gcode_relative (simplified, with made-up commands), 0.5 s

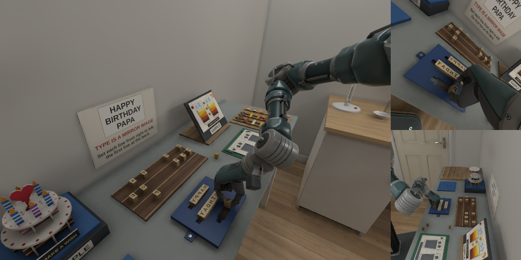R 353 -126 835, -9 4 -100, 96 -26 -9, 8, tips 16 31 124, 15 63 124, 6 45 63, -10 42 56, -22 42 51. Base. Camera 344 265 1284, 24 -84 -49, -96 -28 1

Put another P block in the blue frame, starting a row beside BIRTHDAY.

G91 G1 X-5.2 Y-0.7 Z-4.7 A-1.7 B-5.8 C0.2 S0.0
M100 (thumb) -1.0 0.8 -0.4
